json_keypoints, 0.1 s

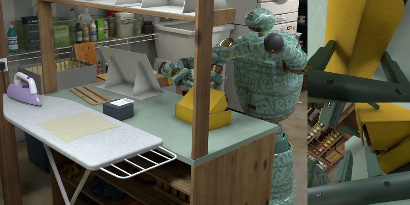R 492 -134 965, 0 98 -19, 90 -9 -42, 24. L 530 13 950, 38 -1 -92, -92 -1 -38, 85. Base. Camera 2065 1553 1614, -58 -75 -31, -79 61 0
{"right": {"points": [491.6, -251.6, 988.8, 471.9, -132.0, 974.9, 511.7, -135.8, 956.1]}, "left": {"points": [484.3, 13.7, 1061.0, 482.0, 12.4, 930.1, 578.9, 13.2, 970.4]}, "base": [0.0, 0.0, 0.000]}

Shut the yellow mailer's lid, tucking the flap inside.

{"right": {"points": [496.1, -257.2, 1054.2, 479.7, -150.8, 996.2, 524.4, -159.6, 986.3]}, "left": {"points": [476.1, 13.7, 1049.9, 488.0, 12.9, 920.7, 575.4, 13.6, 966.5]}, "base": [0.0, 0.2, -0.001]}
